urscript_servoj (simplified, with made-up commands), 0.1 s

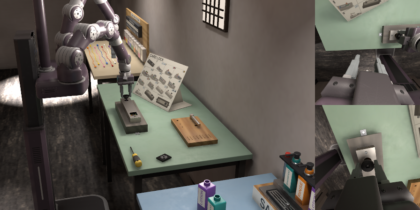R joints -48 54 27 65 0 34 -42, 382 163 113, 1 0 -100, 100 1 1, 38. L joints 30 21 1 123 0 35 -43, 347 354 313, 0 0 -100, -22 -97 1, 46. Torso joints 854. Base. Camera 19 -2016 938, 23 90 -38, 97 -25 0
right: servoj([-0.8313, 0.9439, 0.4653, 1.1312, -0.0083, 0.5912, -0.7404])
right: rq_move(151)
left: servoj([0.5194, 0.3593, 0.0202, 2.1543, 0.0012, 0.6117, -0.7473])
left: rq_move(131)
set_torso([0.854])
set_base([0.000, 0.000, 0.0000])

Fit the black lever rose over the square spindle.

right: servoj([-0.8311, 0.9579, 0.4651, 1.1220, -0.0086, 0.5862, -0.7405])
right: rq_move(255)
set_base([0.000, 0.000, 0.0001])
